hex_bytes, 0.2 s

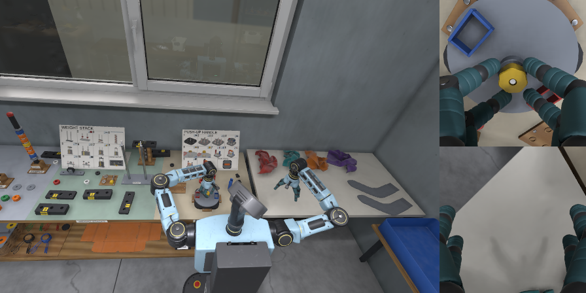R 507 1029 873, 0 100 0, -81 1 59, 112, tips 19 -66 131, 19 66 131, -19 66 131, -19 -66 131. L 39 1170 941, 0 100 0, -69 0 -72, 21, tips 20 18 130, 19 -20 131, -19 -9 128, -19 20 131. Base. Camera 1236, 7 64 77, 99 -10 0

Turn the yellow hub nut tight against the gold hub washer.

800800800800800800000800800800800800800800800800800800800800800800800800800B1B7F9811800800800800800790805800800800800800800
